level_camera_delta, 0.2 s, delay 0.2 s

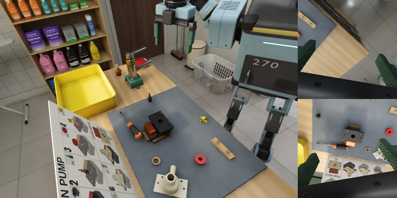R 60 254 562, -6 100 -2, 80 4 -60, 110. L 430 262 306, 0 100 0, 84 0 -54, 110. Base. Camera 620, -5 66 75, 100 8 0

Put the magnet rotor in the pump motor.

R463491546498507503500 L500500500 B500500500
